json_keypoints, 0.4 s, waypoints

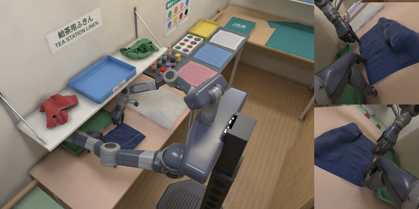R 610 -25 24, 0 0 -100, 9 100 0, 14, tips 14 26 127, 17 67 129, 6 42 88, -9 36 71, -20 37 60. L 632 188 22, 0 1 -100, 7 100 1, 96, tips 15 12 123, 21 -105 124, 4 -106 125, -12 -107 122, -28 -103 102. Base. Camera -138 729 1279, 36 -59 -72, -85 -52 0
{"right": {"points": [610.5, -24.5, 143.8, 608.8, -41.7, 23.9, 611.8, -8.2, 23.7], "thumb": [14.2, 26.2, 126.6], "index": [17.5, 67.4, 128.8], "middle": [5.5, 42.2, 87.6], "ring": [-9.3, 36.3, 70.9], "little": [-20.1, 37.2, 60.2]}, "left": {"points": [632.5, 187.6, 142.3, 636.3, 246.2, 22.6, 628.3, 130.4, 22.0], "thumb": [14.7, 12.4, 122.8], "index": [21.0, -105.3, 124.3], "middle": [4.1, -106.3, 125.2], "ring": [-12.5, -106.9, 121.5], "little": [-27.9, -103.4, 102.3]}, "base": [0.0, 0.0, 0.000]}

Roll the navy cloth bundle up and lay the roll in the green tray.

{"right": {"points": [610.5, -24.4, 143.7, 605.1, -82.7, 24.0, 615.5, 32.9, 23.5], "thumb": [14.9, -12.3, 123.2], "index": [21.1, 105.4, 124.2], "middle": [4.0, 104.4, 125.3], "ring": [-12.2, 105.2, 121.8], "little": [-27.1, 98.3, 105.5]}, "left": {"points": [632.6, 187.6, 142.2, 636.4, 246.1, 22.5, 628.4, 130.4, 21.9], "thumb": [14.7, 12.7, 123.3], "index": [21.4, -105.9, 124.5], "middle": [4.1, -106.5, 125.2], "ring": [-12.4, -107.1, 121.4], "little": [-27.9, -104.7, 102.5]}}
